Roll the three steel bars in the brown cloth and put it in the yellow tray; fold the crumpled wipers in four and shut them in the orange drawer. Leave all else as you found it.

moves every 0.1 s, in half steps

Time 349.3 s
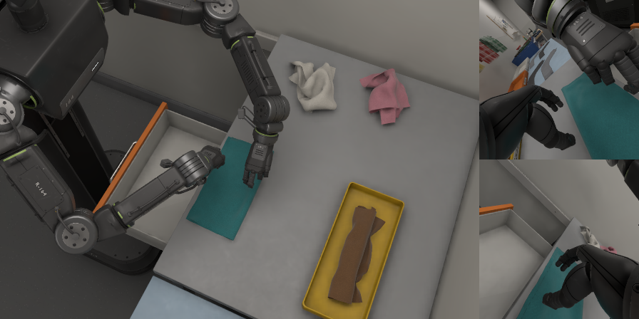C562 R477811410500600500541500591049t513508605i520571605m505571606r492534555l482532550e406774351 L508805403500600500533500594050t512492605i520430606m505429605r492466555l482467550e485746489

R506524500 L493538491500506500500
R508532500 L492550488500508500500
R509538502 L492560486500510500500
R509538502 L491562484500510500500
R509538502 L492560486500508500500
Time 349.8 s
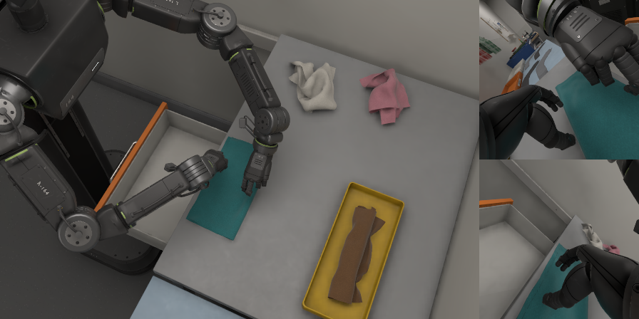C562 R479817410500600500541500591049t513508605i520571605m505571606r492534555l482532550e406776353 L507814400500600500538500592050t512492605i520430606m505429605r492466555l482467550e482752483

R507536502 L493556490500506500500
R504534501 L494546493499504498500
R500530500 L495536497
R500524500 L498526499
R498520501 L496522501
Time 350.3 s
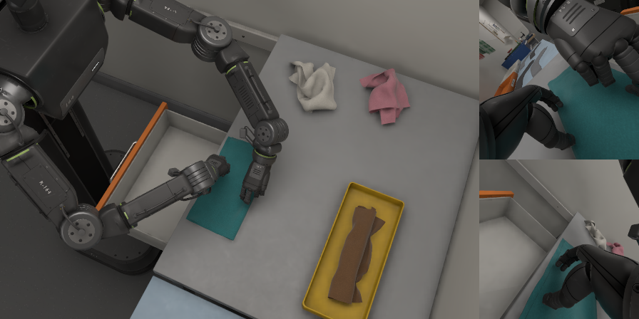C562 R480823410500600500541500591049t513508605i520571605m505571606r492534555l482532550e406778355 L507823399500600500541500591050t512492605i520430606m505429605r492466555l482467550e479757478

R499516502 L498518501
R498514501 L499514502
R498512501 L498510501
R498508501 L496506501
hold
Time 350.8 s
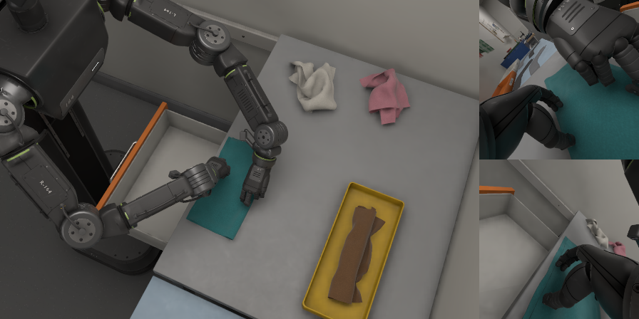C562 R480827410500600500541500591049t513508605i520571605m505571605r492534555l482532550e406779356 L507827399500600500541500591050t512492605i520430606m505429605r492466555l482467550e478759476

hold
hold
Rt500503500i500497500m500497500 Lt501498499i500502499m500503500
Rt500505500i500495500m500495500 Lt501496500i500504500m500505500
Ri500495500 Lt501495500i500505500
Ri500495500m500495500 Lt500495500i500505500m500505500
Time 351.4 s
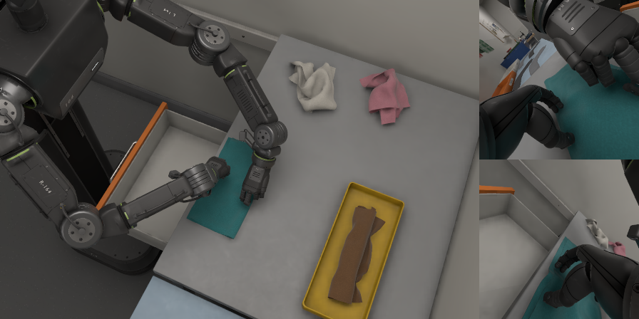C562 R480827410500600500541500591043t513511605i520566605m505566605r492534555l482532550e406779356 L506827399500600500541500591043t513489605i520433605m505434605r492466555l482467550e478759476

Rt500504500i500495500m500495500 Lt500495500i500505500m500505500
Rt500504500i500495500m500495500 Li500505500m500505500
Rt500504500i500496500m500495500 Lt500496500i500505500m500505500
Rt500505500i500496500m500495500 Lt500496500i500505500m500505500
Rt500505500i500496500m500495500 Lt500495500i500505500m500505500
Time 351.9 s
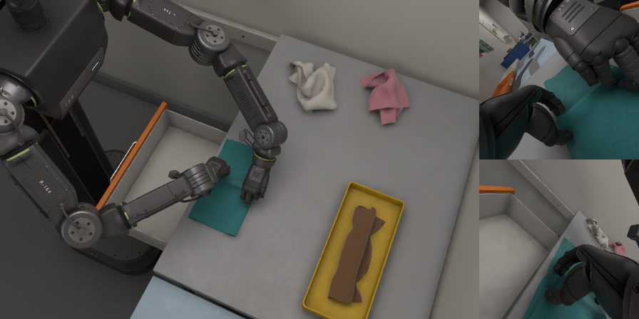C562 R480827410500600500541500591032t513515605i520560605m505560605r492534555l482532550e406779356 L507827399500600500541500591031t512485605i520440605m505441605r492466555l482467550e478759476

Rt500505500i500496500m500495500 Li500505500m500505500
Rt500506500i500496500m500495500 Lt500495500i500505500m500505500
Rt500506500i500496500m500495500 Lt500495500i500505500m500505500
Rt500506499i500496500m500495500 Lt500495500i500505500m500505500
Rt500506499i500496500m500495500 Lt500495500i500505500m500505500
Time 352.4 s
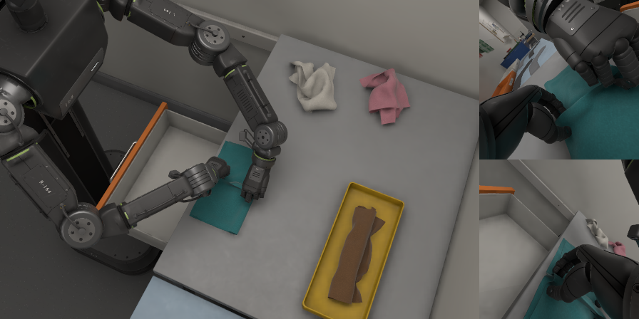C562 R480827410500600500541500591020t512521605i520555605m505553605r492534555l482532550e406779356 L506827399500600500541500591020t512479605i520446605m505448605r492466555l482467550e478759476

Rt500506500i500496500m500495500 Lt500494500i500506500m500505500
Ri500496500m500495500 Lt500494500i500506500m500505500
Rt500504500i500496500m500495500 L499502502t500494500i500506500m500505500
Rt500507500i500495500m500495500 Lt500493500i500506500m500505500
Rt500507499i500495500m500494499 Lt500493499i500507499m500505500
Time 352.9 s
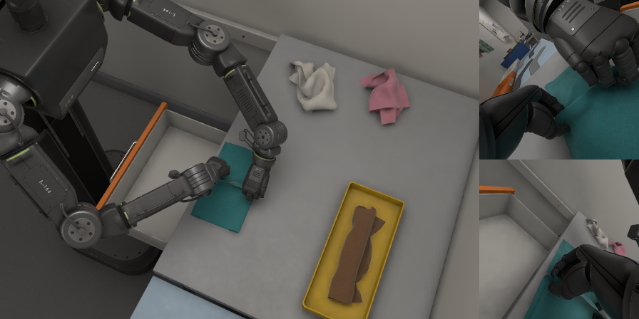C562 R480827410500600500541500591010t512525605i520549605m505547606r492534555l482532550e406779356 L507826399500600500541500591008t512474605i521453606m506454606r492466555l482467550e478759476

Rt500507499i500495500m500494499 Lt500492499i499507498m500506499
Rt501508499i500494500m500493499 Lt500497499i499507498m500507499
Ri500494499 Lt500494498i499503499m499503498
Rt501504499i500493498m500499499 Lt501488497i498505499m499504498r500500499l500500499
R498504501t501506498i499496499m500496498 Lt501483495i497507497m499506496r500500497l501500498
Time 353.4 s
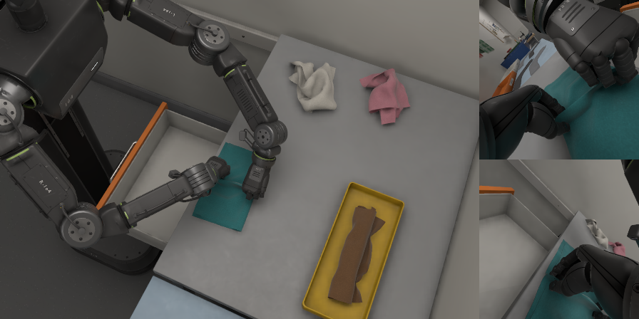C562 R480827410500600500541500591002t511528605i521543605m505544606r492534555l482532550e406779356 L506826399500600500541500591003t513473605i521457606m505457606r492466555l482467550e478759476

Rt502511496i498495498m499494497r500500499l500501499 Lt501483495
Rt503516495i497494497m499492496r500500497l500500498 Ll501500498
Rt503516495i498493497 Lr500500498l501500498
Rl501500498 Lr500500498
Rr499500498l501500498 Lr500500498l500500498
Rr499500498 Lr500500498l500500498
Rr500500498l500500498 Lr500500498
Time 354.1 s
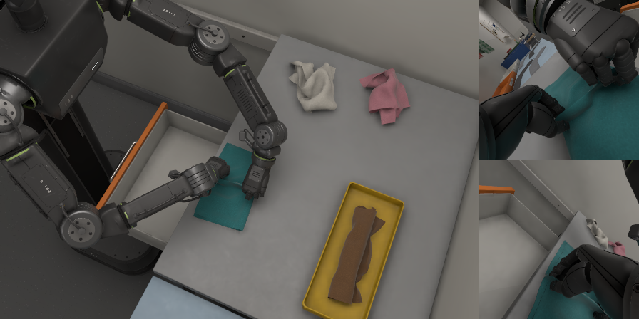C562 R480827410500600500541500591001t511529605i521542605m505543605r492534552l483533547e406779356 L506826399500600499541500591001t513471605i520458605m506457605r492466551l483467546e478759476

Rr500500498l500500498 Lr500500498l500500498
Rr500500498 Lr500499498
Rr500500498l500500498
Rr500501498l500501498 Ll500499499
Lr500499499
hold
Ri498494498r500501499l500501499 Ll500499499
R498500501 L499502502r499499499
R498498501 L499500502t501486496i498506498
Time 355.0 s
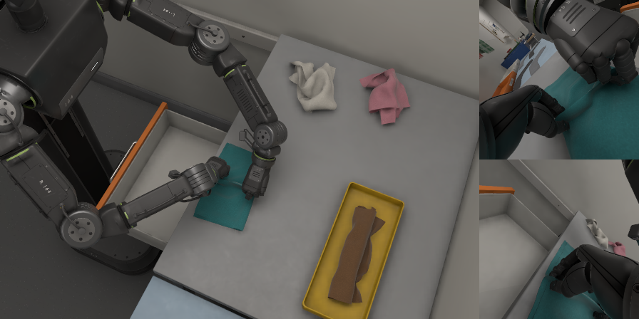C562 R480827410500600500541500591001t511529605i521542605m505543605r492535547l482534543e406779356 L506826399500600499541500591001t513471605i520458605m506457605r492465547l482465543e478759476

R498494501l500501500 L501496502
R498490501 L501492502
R498484501t503515496 L499486502
R498480501 L497480503e509484502
R498474501 L497474503i498507497
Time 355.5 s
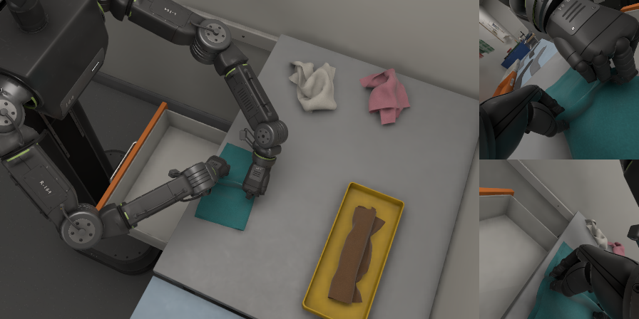C562 R480825410500600500541500591000t511529605i521542605m505543606r492536547l482535543e406778356 L507825399500600500541500591000t513470605i520457606m506457606r491464547l482465543e479758477

R499472502 L499470502
R499468502 L499468502
R498468501 L498468501
R498472501e508484492 L498470501
R498478501 L496476501
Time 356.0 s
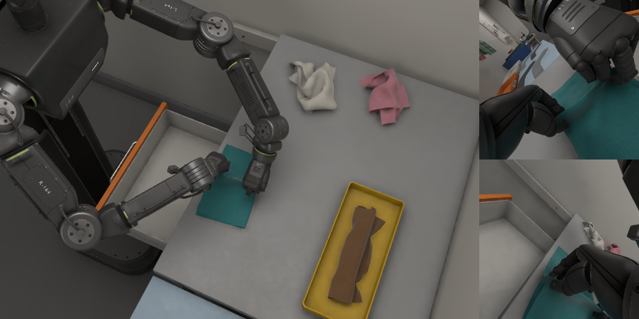C562 R480819410500600500541500591000t511530605i521542606m505543606r492536547l482535543e407776354 L507819399500600500541500591000t513470605i519457606m506457606r491464547l482465543e481754479

hold
R498492501
hold
hold
hold
R498490501 L498490501
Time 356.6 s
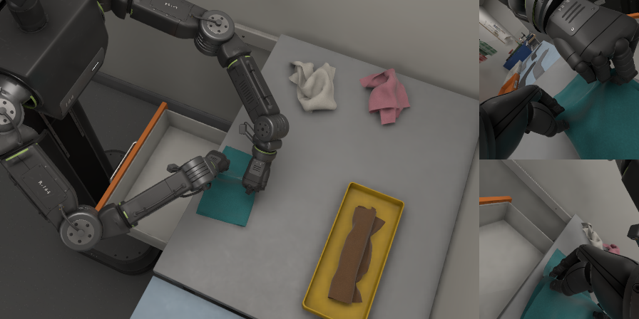C562 R480818410500600500541500591000t511530605i521542606m505543606r492536547l482535543e407775353 L507818399500600500541500591000t513470605i519457606m506457606r491464547l482465543e481753480

R498480501 L498480501
R498466501 L499466502
R499454502 L497454503
R499446502 L497448503
R499444502 L498444501
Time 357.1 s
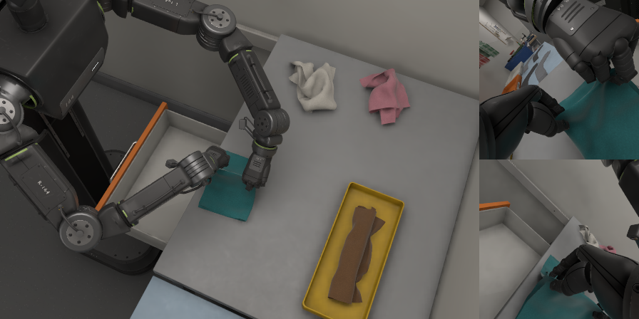C562 R480812410500600500541500591000t511530605i521542606m505543606r492536547l482535543e408773352 L507812399500600500541500591000t513470605i519457606m506457606r491464547l482465543e483750482

R498442501 L498442501
R498442501e515468486 L498442499
R498442501e517458481 L496442501
R496444501e517456481 L496442501
R495446504e516456481 L495444504
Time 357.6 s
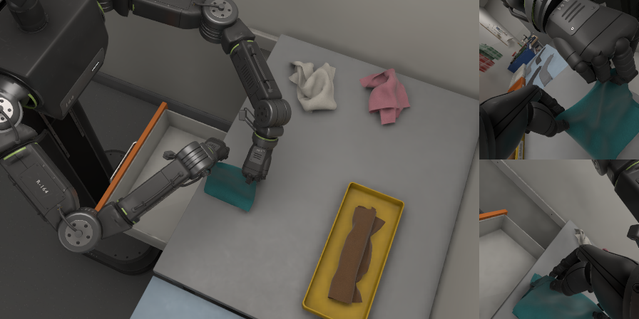C562 R480799410500600500542500591000t511530605i521542606m505543606r492536547l482535543e410767349 L507799399500600500541500591000t513470605i519457606m506457606r491464547l482465543e484745484

R492448508e514456484 L491450507e506470507
R487454512e511462487 L487456512
R482460517 L482462517
R474470526 L472468526
R466476534 L464476535
